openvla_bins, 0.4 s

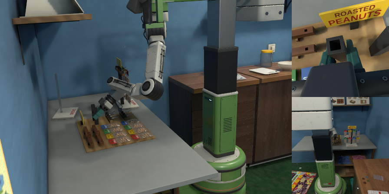R -309 117 1731, -68 73 -3, -32 -26 91, 25. Base. Camera 1459, -6 -96 -29

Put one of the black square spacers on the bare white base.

119 86 120 128 131 129 37 128 128 128
